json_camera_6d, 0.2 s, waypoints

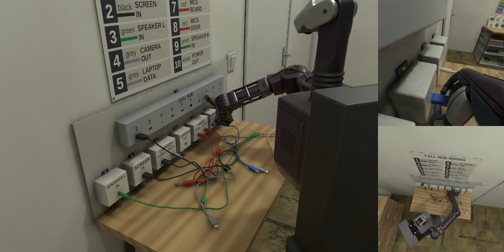R 123 -7 1266, -40 65 65, 67 -28 68, 11, tips 14 22 91, 15 56 92, 5 36 60, -9 35 52, -18 33 48. Base. Camera 1422, -5 -92 -40
{"arm": {"position": [0.123, -0.007, 1.266], "rotation": [-0.625, -0.710, 0.325, 0.673, -0.279, 0.685], "gripper": 0.011, "thumb": [0.014, 0.022, 0.091], "index": [0.015, 0.056, 0.092], "middle": [0.005, 0.036, 0.060], "ring": [-0.009, 0.035, 0.052], "little": [-0.018, 0.033, 0.048]}, "base": [0.000, 0.000, 0.000]}

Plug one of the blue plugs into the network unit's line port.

{"arm": {"position": [0.150, -0.017, 1.242], "rotation": [-0.632, -0.705, 0.321, 0.668, -0.286, 0.687], "gripper": 0.013, "thumb": [0.014, 0.021, 0.091], "index": [0.014, 0.057, 0.092], "middle": [0.005, 0.036, 0.063], "ring": [-0.009, 0.034, 0.054], "little": [-0.018, 0.032, 0.050]}, "base": [0.000, 0.000, 0.000]}
